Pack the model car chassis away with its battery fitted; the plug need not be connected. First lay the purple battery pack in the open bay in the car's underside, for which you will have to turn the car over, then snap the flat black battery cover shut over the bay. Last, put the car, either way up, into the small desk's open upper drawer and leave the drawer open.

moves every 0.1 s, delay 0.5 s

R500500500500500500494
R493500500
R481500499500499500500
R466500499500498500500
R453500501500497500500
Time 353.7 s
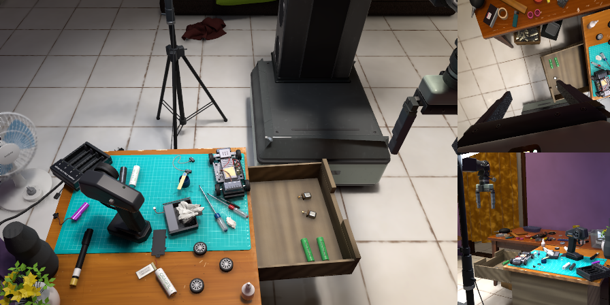C547 R589625367500600500400500500110e588558392

R446500503500497500500
R445500504500497501500
R445500506500497501500
R445500508500497501500
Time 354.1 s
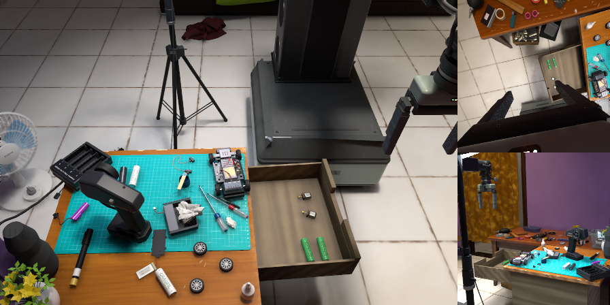C547 R584625367500600500400500499104e585558392

R445500511500497501500
R446500513500497501500
R447500515500497501500
R447500516500497501500
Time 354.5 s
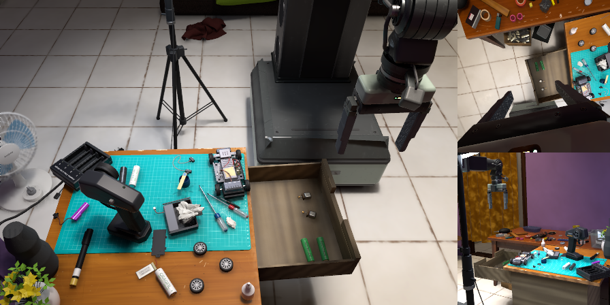C547 R561625368501600500400501494104e566558393

R448500518500497501500
R449500520500498501500
R450500522500498501500
R453500523500497501500
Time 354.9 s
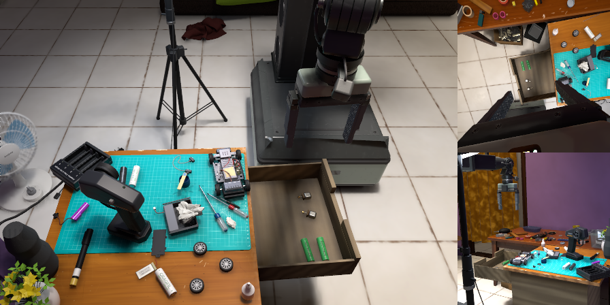C547 R537625373501600500401501490104e546558397

R462500520
R474500515501499500500
R486500508501499500500
R494500503
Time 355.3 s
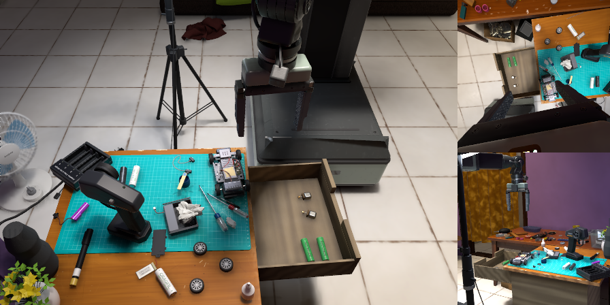C547 R514625382501600500401500486104e527558404

hold
R501500500500500501500
hold
R500501500
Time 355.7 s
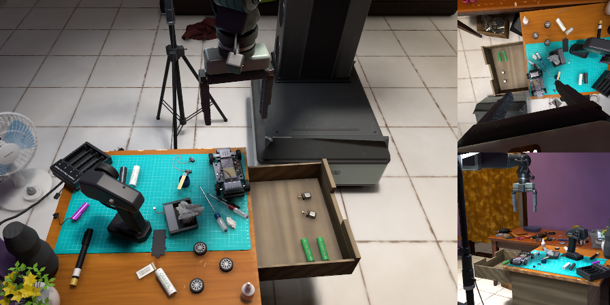C547 R500625389501600500402501483104e513558411

R500505500e500505499
R500511500e500511500
R500516500e500516500
R500521500e500519500
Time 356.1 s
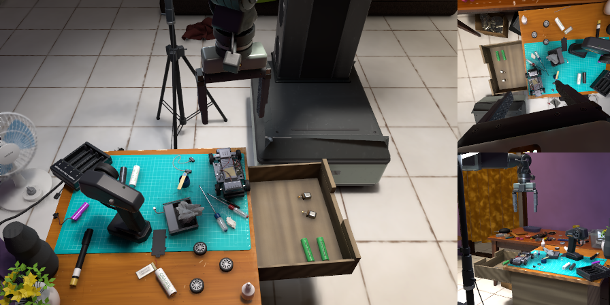C547 R499625390500600500402500482104e512558411

R500525500e500522500
R500529500e500522500
R500529500e500522500
R500528500e500522500
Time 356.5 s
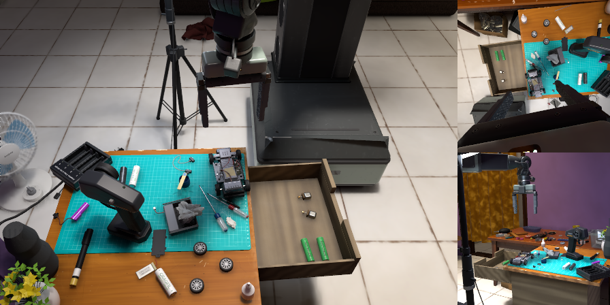C547 R499629390500600500402500482104e512561411

R500529500e500522500
R500528500e500522500
R500528500e500522500
R500528500e500522500
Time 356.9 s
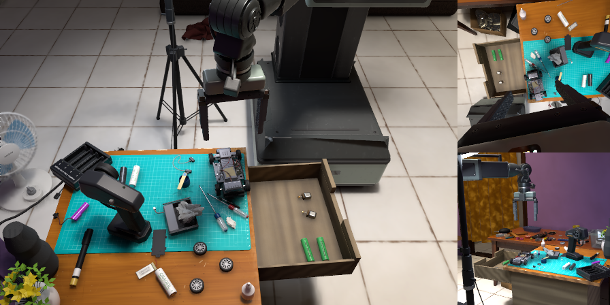C547 R499638390500600500402500482104e512570411

R500529500e500522500
R500528500e500522500
R500528500e500522500
R500528500e500522500
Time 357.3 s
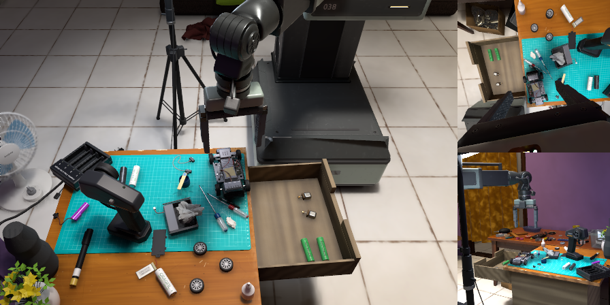C547 R499648390500600500402500482104e512580411

R500528500e500522500
R500528500e500522500
R500529500e500522500
R500528500e500522500
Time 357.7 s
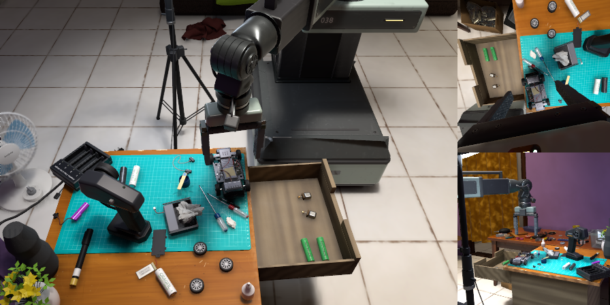C547 R499658390500600500402500482104e512590411

R500526500e500522500
R500522500e500522500
R500515500e500516500
R500507500e500507500
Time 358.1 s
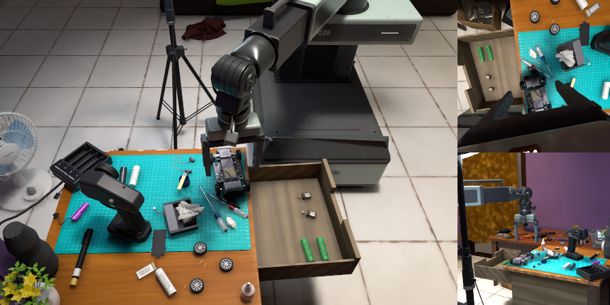C547 R499668390500600500402500482104e512600411

hold
hold
hold
R501500502
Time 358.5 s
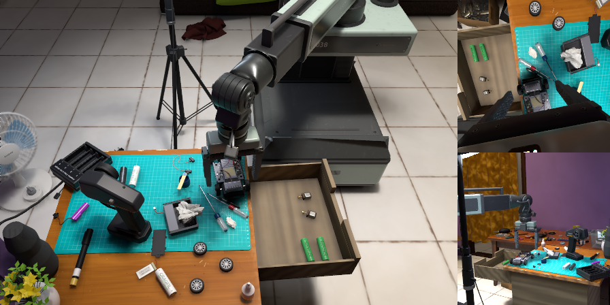C547 R499678390500600500402500482104e512610411

R502500505
R502500504
hold
hold
hold
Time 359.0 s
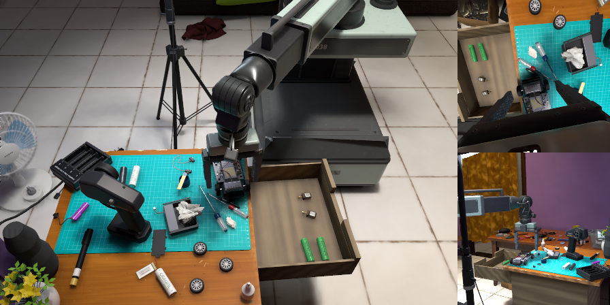C547 R499679390500600500402500482104e512612411

R500502500
R500509500e500509500
R500517500e500517500
R500522500e500521500
R500522500e500522500
R500516500e500516500
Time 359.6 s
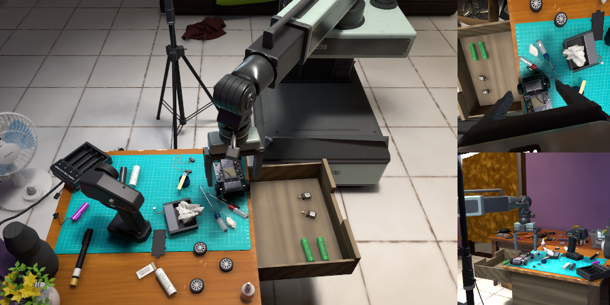C547 R500679391500600500402500482104e513612413

R500507500e500507500
hold
hold
R500499500500500500478
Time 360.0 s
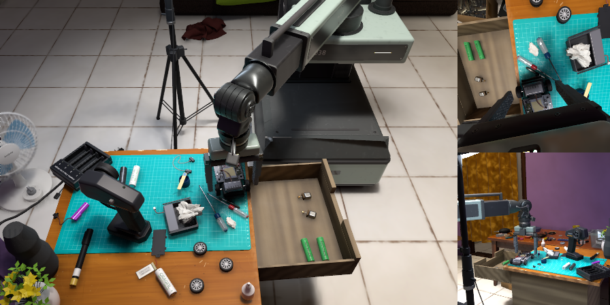C547 R500685391500600500402500482104e513618413

R500500500
hold
hold
hold
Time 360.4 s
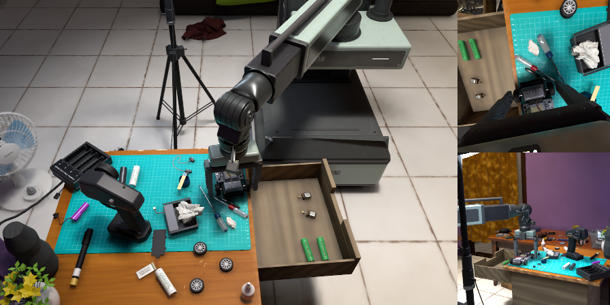C547 R500689391500600500402500482104e513622413

hold
hold
hold
hold
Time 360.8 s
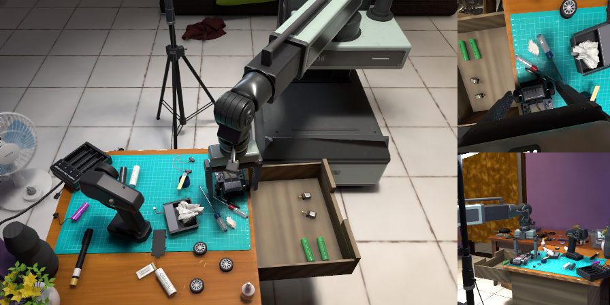C547 R500689391500600500402500482102e513622412

hold
R500500500496500499500
R500499501491500498500
R500497501487500498500
R500494500483500497500
R500491499482500496500
R500488498481500497500
R501485496481499497500
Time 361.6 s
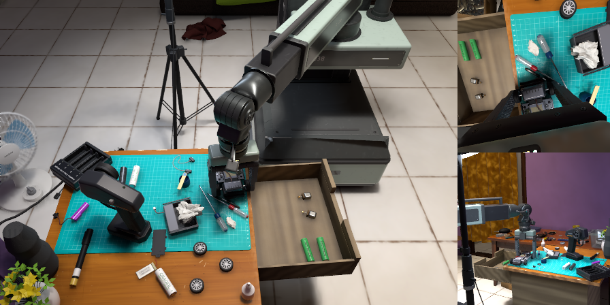C547 R500689391500600498402500482088e512622414

R502482493482499497500
R503480490482498496500
R504477489482496496500
R505475488482494496500
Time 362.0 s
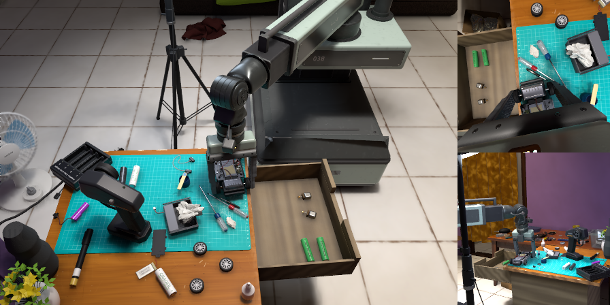C547 R500687391505597475402500482088e511622428

R507474487483493496500
R508471488483493495500
R508469493483492494500
R505469504484491494500
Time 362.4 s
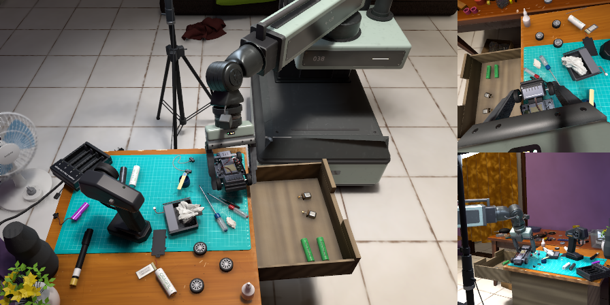C547 R501680388510586450402500480088e510622441

R501472514486491495500
R496480523491492496500
R491489528495492498500
R488497530499492499500
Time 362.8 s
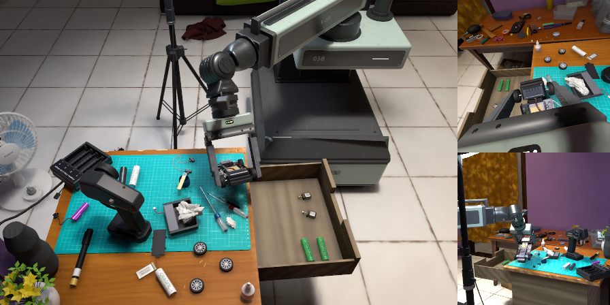C547 R504669383521569431404500471088e507622447

R486502530501492500500
R485505529503493501500
R483508528504494502500
R483510527505496503500
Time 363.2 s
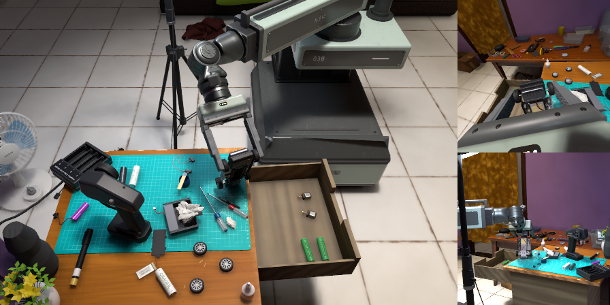C547 R504657388535552422409500459088e500622456

R482514526506498504500
R484518524508499505500
R485521523509499506500
R486521522510500507500
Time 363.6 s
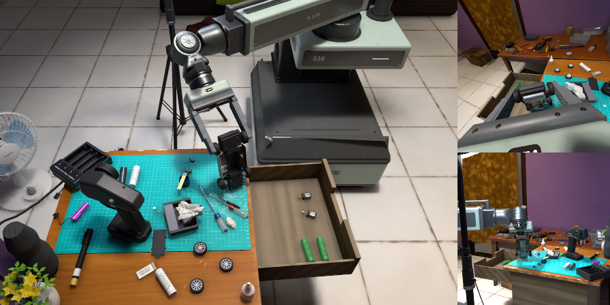C547 R498657401544552426414500449088e490622464

R486523520511500507500
R490526515514500509500
R494528509515500510500
R498527503516500511500
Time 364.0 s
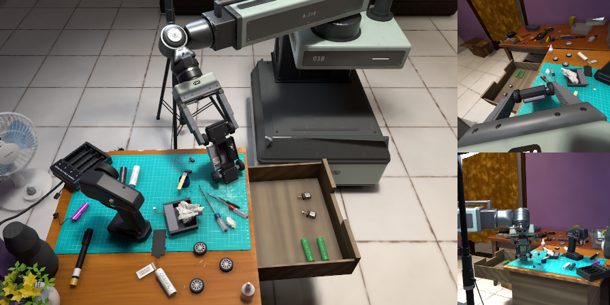C547 R491662412544559432416500445088e483622470

R500525499516500511500
R502522496516500510500
R504519493515500510500
R505515493515500510500
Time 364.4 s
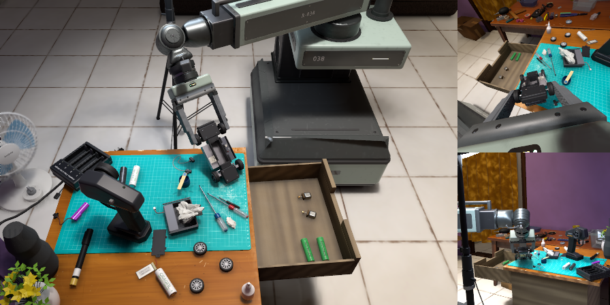C547 R485672421538573443417500445088e482622471

R504511494514500509500
R503507495510500507500
R502505497506500505513
R502502498503500502500
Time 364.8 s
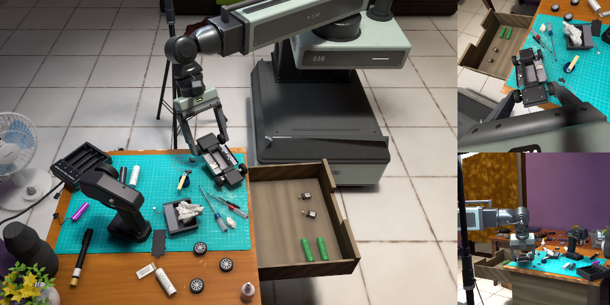C547 R485682421525589463417500445088e489622460

hold
hold
hold
hold
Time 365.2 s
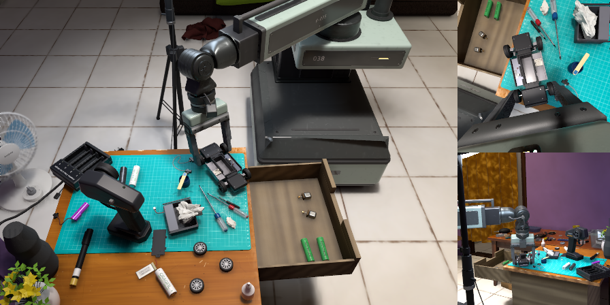C547 R487688418512598481416500445088e497622448

hold
hold
hold
hold
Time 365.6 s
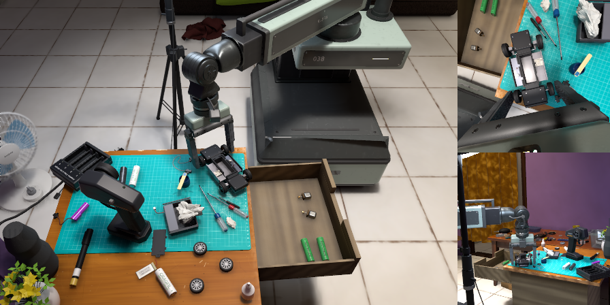C547 R487688418510598484416500445101e498622446

R500497500
R500491500e500491500
R500483500e500484500
R500479500e500479500
R500481500e500481500
R500488500e500488500
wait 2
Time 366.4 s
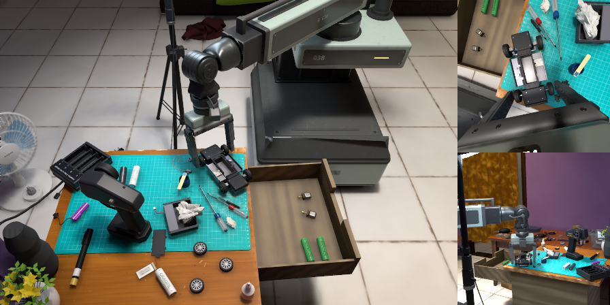C547 R487687418510598484416500445101e498621446

hold
hold
R489500498500504500460
R476500495501509499460
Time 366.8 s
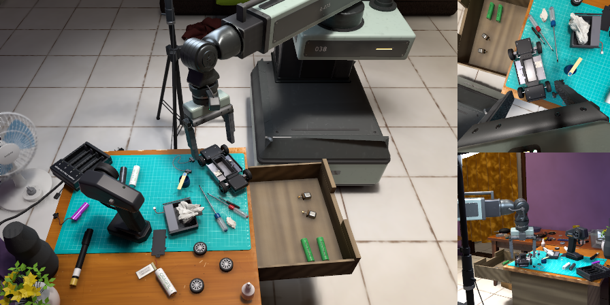C547 R487679418510598484416500445101e498613446

R462500492501514499460
R452500490500517499500
R448500488500519499500
R448500488501519499500
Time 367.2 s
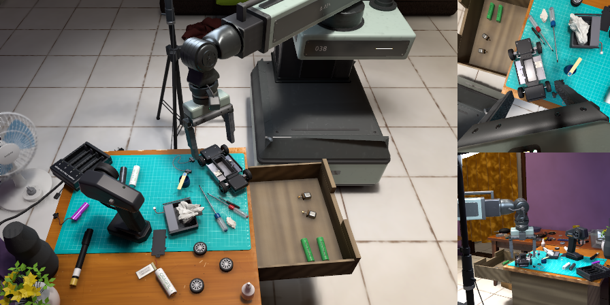C547 R487679418510598484416500446101e498613446

R449500487501518499500
R448500485500518498460
R449499483500519498467
R450500481500519499500
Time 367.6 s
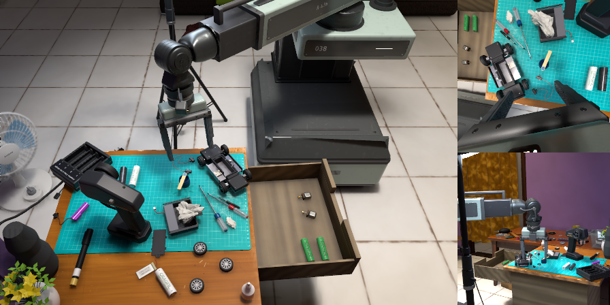C547 R469679414509598483406502465101e485613442

R452500478500518499500
R453500475500517498500
R455499472500517498500
R458499469500517498500
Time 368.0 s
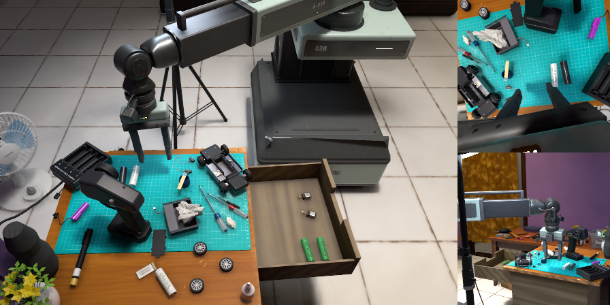C547 R447679408507598482400506493061e464613436

R462500466499516499500
R467500465499514499500
R477499472500510499500
R486499481500506499500
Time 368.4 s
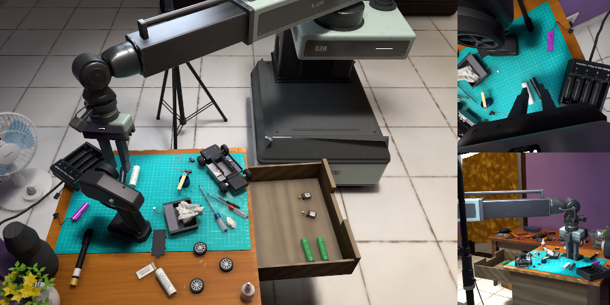C547 R426679398506598481402510520027e444613427

R494499491
hold
R501500500
hold
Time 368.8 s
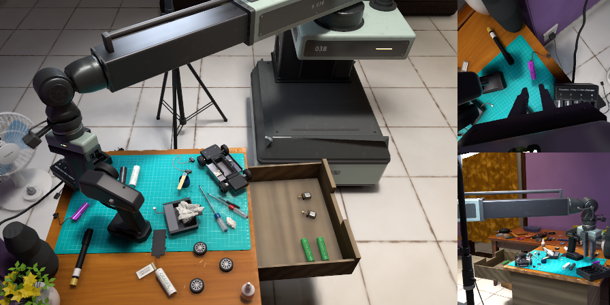C547 R410679383504598480410512541027e428613414

hold
hold
hold
hold
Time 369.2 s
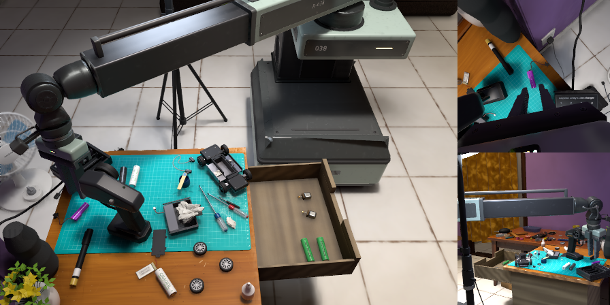C547 R407679380504598480411513544027e424613409

R502500497
R504500495499501500500
hold
hold
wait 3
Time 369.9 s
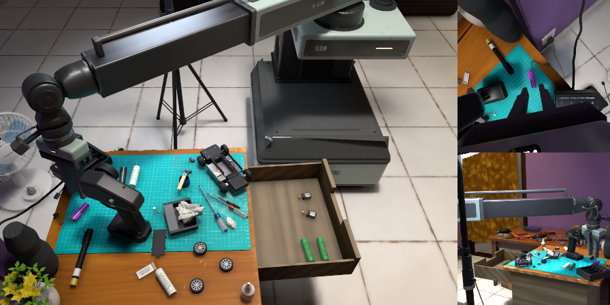C547 R408679380504598480411513544027e425613409

R500505500e500505500
R500513500e500513500
R500520500e500519499
R500521500e500521500
R500517500e500517500
R500509500e500509500
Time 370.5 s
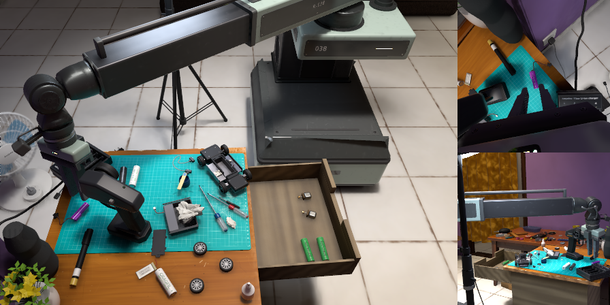C547 R409679379504598479411513545027e426613408

hold
hold
hold
hold
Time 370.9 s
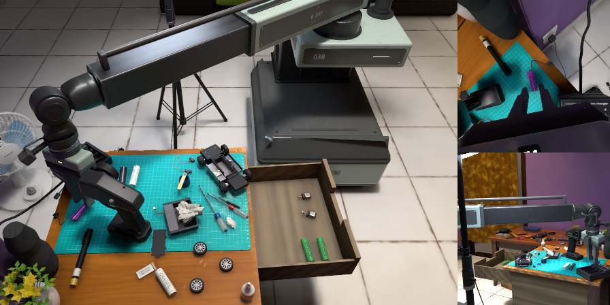C547 R409687379504598479411513545027e426621408

R500501500
R500503500
R500503500
R500502500
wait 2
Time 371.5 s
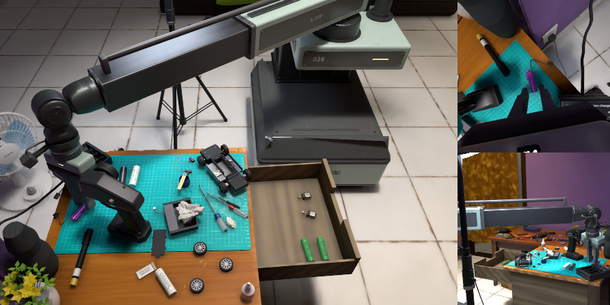C547 R409688379504598479411513545027e425623408

R500500500500500500481
hold
hold
hold
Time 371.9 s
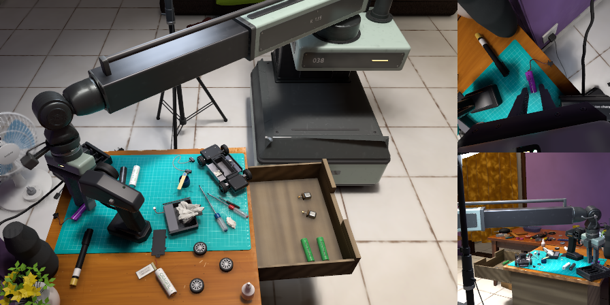C547 R409689379504598479411513545027e425624408

hold
hold
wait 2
R500499500
R500495500e500495500
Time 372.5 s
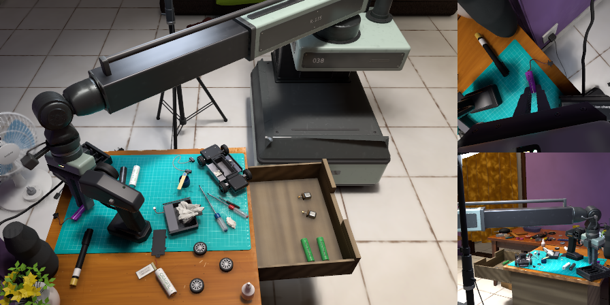C547 R409690379504598479411513545014e425624408

R500487500e500487500
R500479500e500481501
R500473500e500478502
R500471500e500478504
R500472500e500478502
R500472500e500478501
R500472500e500478500
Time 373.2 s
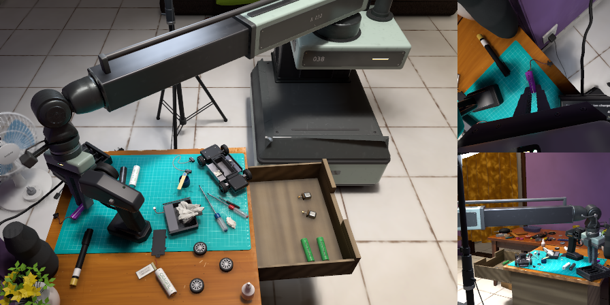C547 R409687379504598479411513545014e425622408

R500473500e500478500
R500476500e500478498
R501483500e501482497
hold
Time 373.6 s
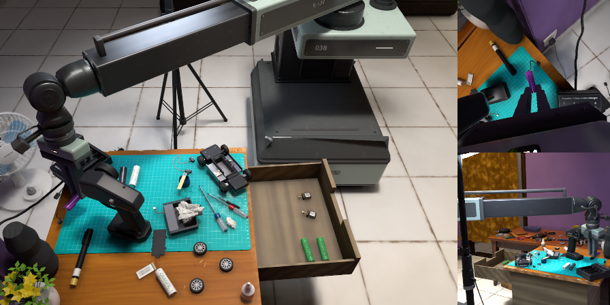C547 R409677379504597478411514544014e425611409

R500499500
hold
hold
hold
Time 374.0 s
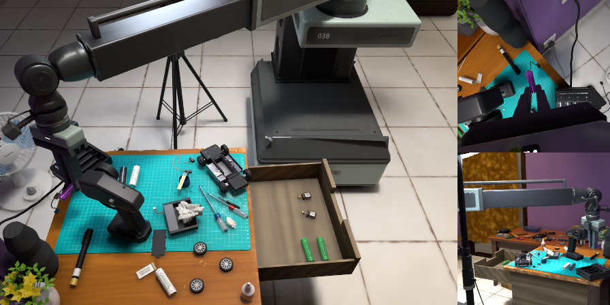C547 R409667379504598478411514545014e425601409

hold
hold
hold
R507502509505494502500
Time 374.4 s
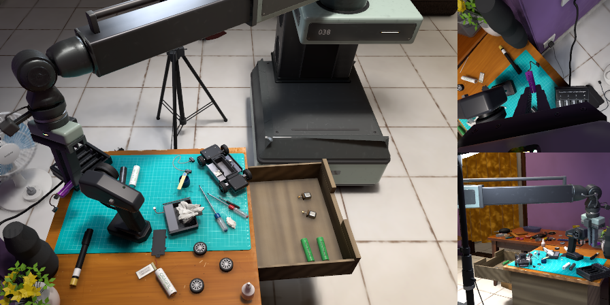C547 R409665379504598479411513545014e426600408

R516504519510488504500
R526504529516481505500
R534502536521476505500
R540498537523474505500
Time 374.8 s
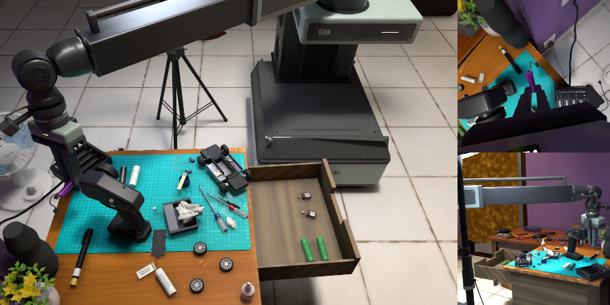C547 R409665379504598479411513545014e426600408

R543493536524474504500
R546489532523476503500
R548486527521478502500
R549485521519480501500
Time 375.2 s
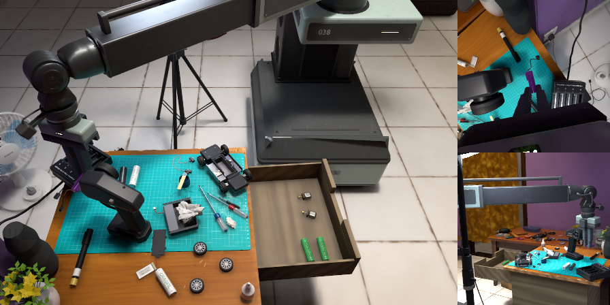C547 R415666386501600493405504530014e433600407

R550485515517481501500
R550487510514483501500
R551489507511485501500
R551491503508487501500
